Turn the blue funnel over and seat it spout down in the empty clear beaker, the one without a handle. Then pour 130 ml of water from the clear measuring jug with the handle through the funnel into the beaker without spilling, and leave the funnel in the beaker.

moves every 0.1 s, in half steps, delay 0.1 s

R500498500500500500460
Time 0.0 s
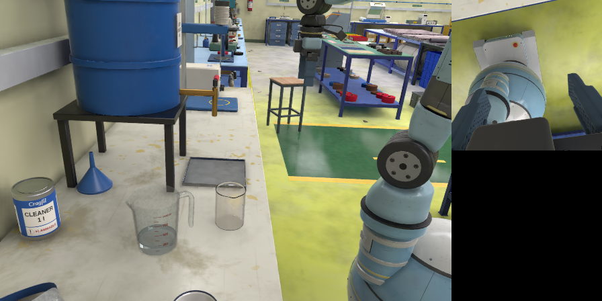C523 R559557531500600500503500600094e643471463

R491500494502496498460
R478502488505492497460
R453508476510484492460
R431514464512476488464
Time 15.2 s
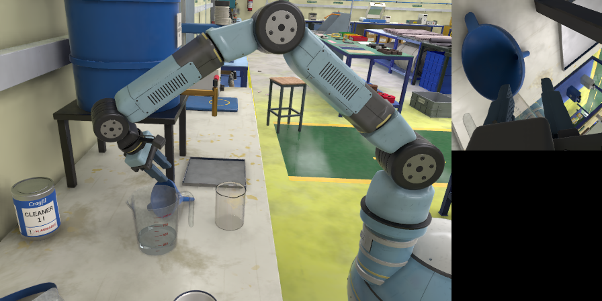C523 R457614480550577539513449585035e526514476

R475504502511520486500
R484502499508514491500
R494498501503506494500
hold
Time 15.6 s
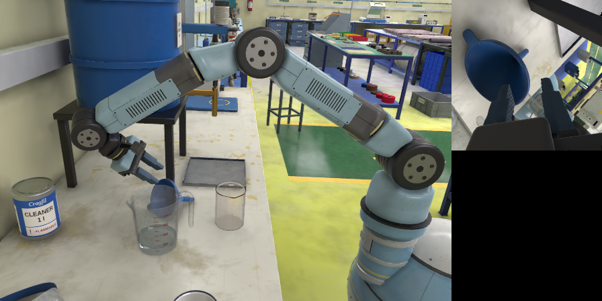C523 R452615481563569536519442579035e516527474

R502498500500500500500
hold
R502496500
R506500503
R511506508
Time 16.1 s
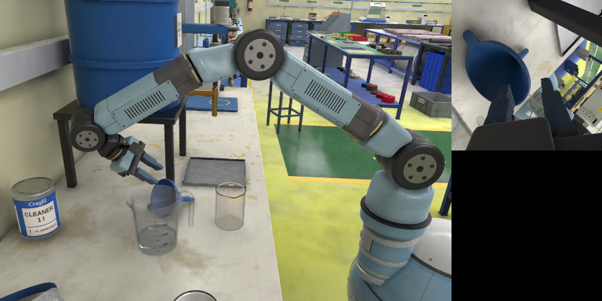C523 R452616481563569536519441579035e515528474

R518516513
R525526519
R528528517
R524520514
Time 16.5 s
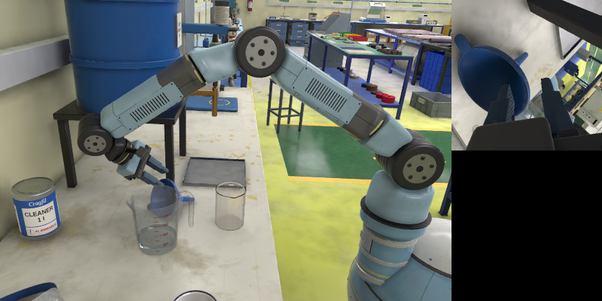C523 R456620484563569536519441579035e516527475

R515510509
hold
R502498500
R502496500500500500495
hold
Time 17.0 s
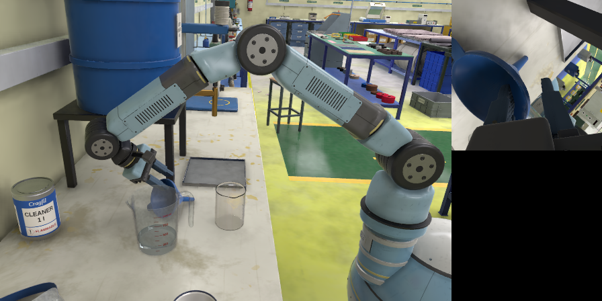C523 R459623485563569536519441579035e517526476

hold
R500498500500500500495
hold
R502496500500500500495
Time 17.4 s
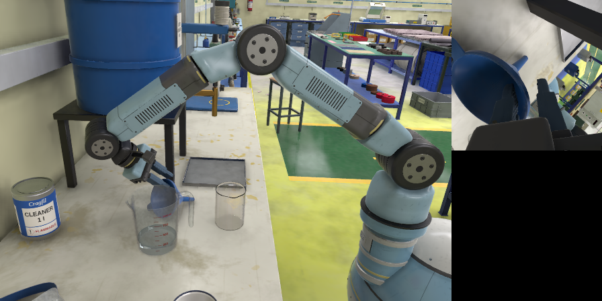C523 R459623485563569536518441579025e517526476

hold
R502496500500500500495
hold
R502498500500500500495
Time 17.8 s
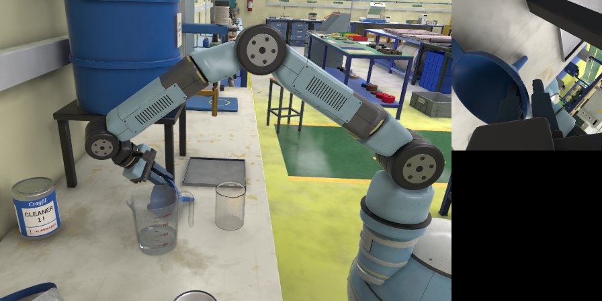C523 R459623485563569536518441579015e517526476

hold
R502496500500500500497
hold
hold
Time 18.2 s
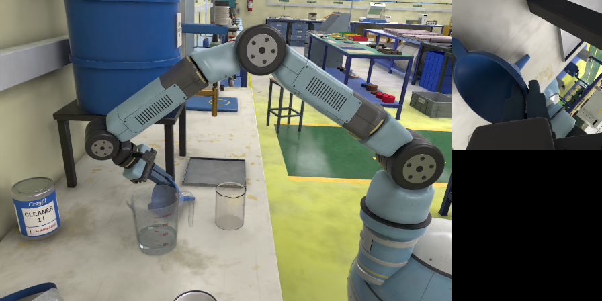C523 R459623486563569536518441579007e517526476

hold
R500498500500500500497
hold
hold
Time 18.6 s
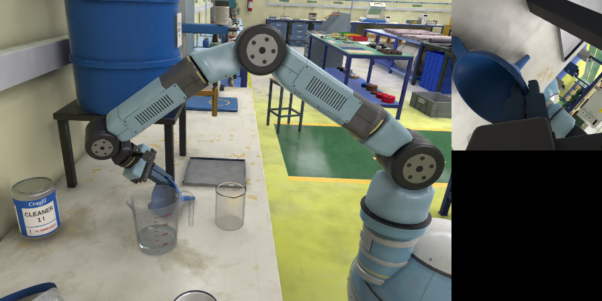C523 R459623486563569536518441579006e517526476

R502496498500500502505
hold
hold
hold
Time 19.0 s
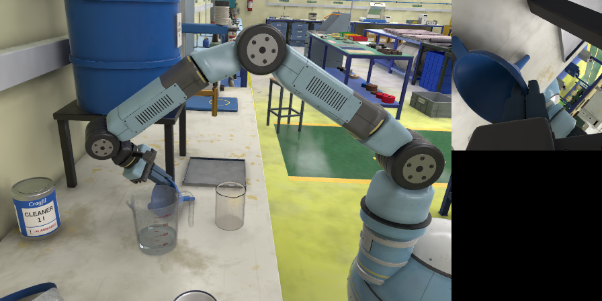C523 R459623485563569536519442579006e517526476

hold
R502470500496498501500e510484512
R504440501491496505500
R510414500480494509500
R517406497472492511500
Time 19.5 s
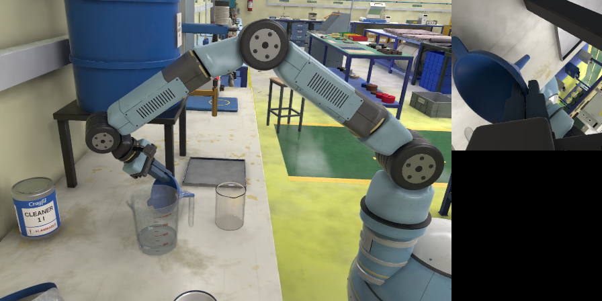C523 R459617486561571535518444581006e520522478

R522396500467492513500
R525396498465490514500
R527402499465490514500
R529408497465488514500
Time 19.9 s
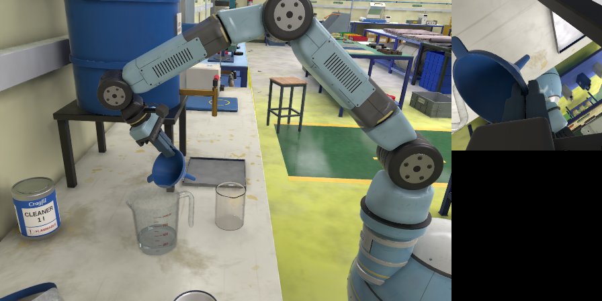C523 R463598485552583522517465592006e534505485

R536422492467488515500
R543436487467486513500
R549458484467484513500
R556476483470482511500
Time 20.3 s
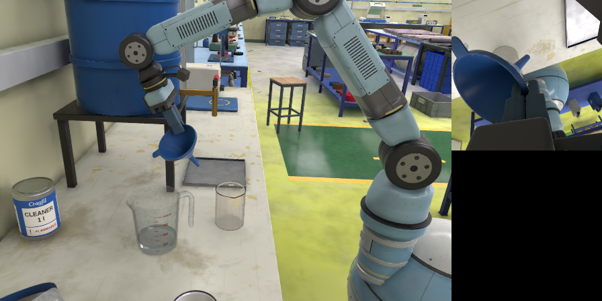C523 R470582483542591505510490599006e550492490

R565496477472480511500e572460519
R569514475472478511500
R570534480471478513500
R568548481473480514500
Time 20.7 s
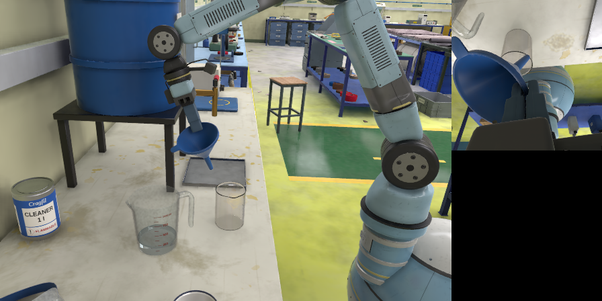C523 R482581479534594491496511599006e565484493

R563558491473484518500
R553562499472486520500
R543566511472490522500
R532564516474494522500
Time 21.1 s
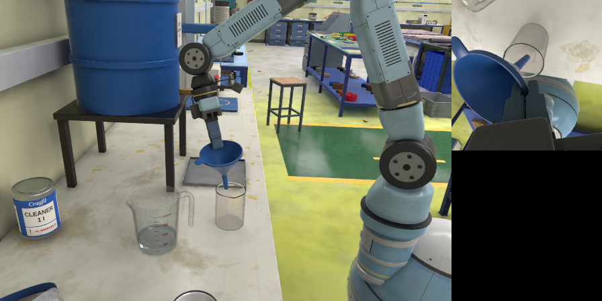C523 R494591476526594478482527595006e575479496

R524550516479496519500
R514534513485498514500
R507516507493500507500
hold
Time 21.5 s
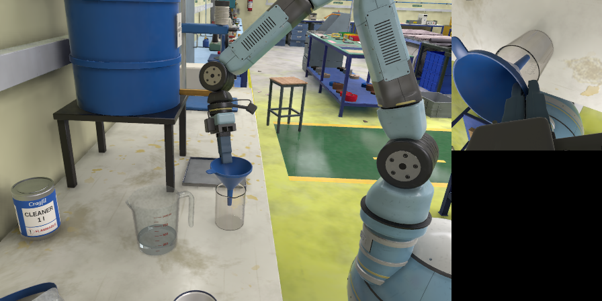C523 R500604479513592462473540588006e578479502

hold
hold
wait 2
R500498498
hold
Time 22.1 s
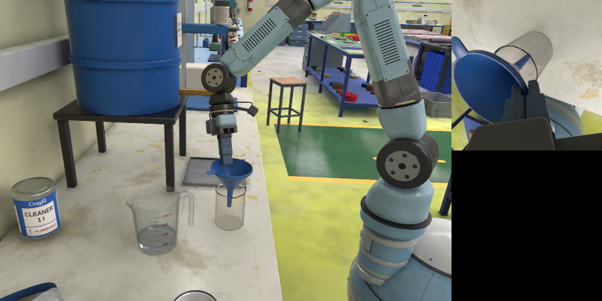C523 R500605480512591461473540587006e578479502

hold
hold
R500502500
R502508500498500500500
R502516500
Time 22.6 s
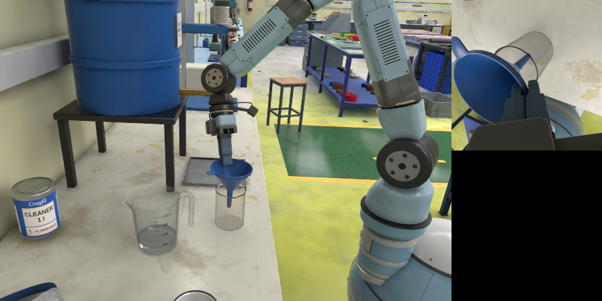C523 R500605480512591461473540587006e578479502

R502522500498500500500
R500526500498500498500
R502526500
R500520500
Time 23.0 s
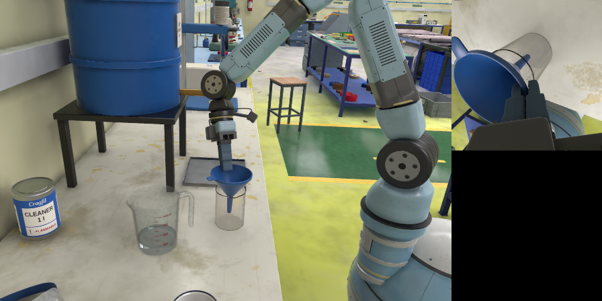C523 R500610480513591460473542587006e575481505

R502512500500500500519
hold
hold
hold
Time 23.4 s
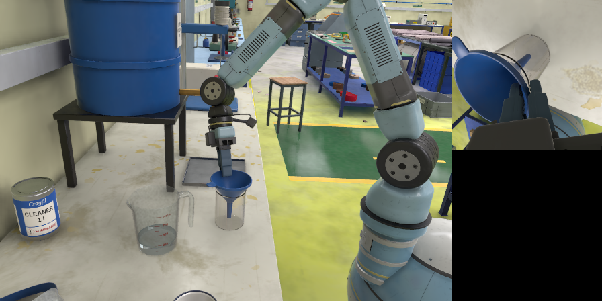C523 R500614480514591460474542587010e572483506

hold
hold
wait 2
R497482506
R492464509
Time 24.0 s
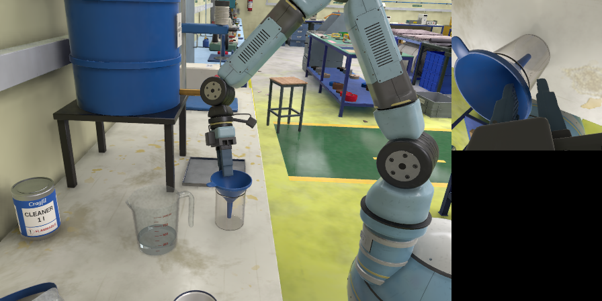C523 R500613480513591460473542587025e572482506

R482454497505496505500
R469454478510492512500
R458462452515490519500
R451476433521490522525
